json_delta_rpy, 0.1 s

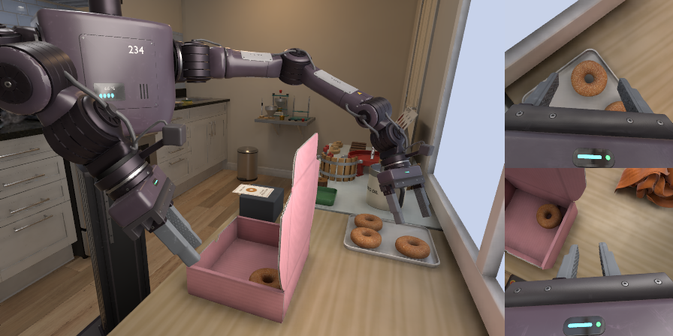R 547 -57 184, 31 48 -82, 84 -55 0, 30. L 629 512 96, 52 -13 -84, -23 -97 1, 89. Base. Camera 887 -230 424, -73 61 -30, 64 77 2

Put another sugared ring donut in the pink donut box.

{"left": {"position": {"x": 1.2, "y": -0.9, "z": -4.6}}}
